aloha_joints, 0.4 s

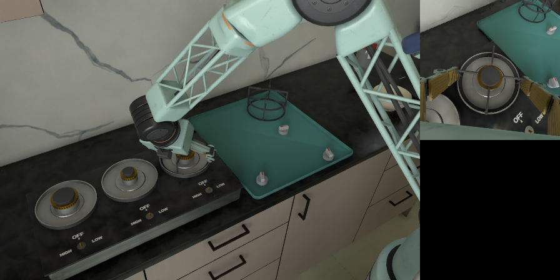R joints -45 32 108 -47 51 124, 674 370 965, 40 -41 -82, -71 -71 0, 160. Torso joints 21. Camera -103 714 1737, 66 -37 -65, -50 -87 -1
[-0.784, 0.559, 1.890, -0.826, 0.889, 2.171, 0.91, 0.021]

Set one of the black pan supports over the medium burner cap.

[-0.784, 0.559, 1.889, -0.825, 0.888, 2.170, 1.00, 0.021]
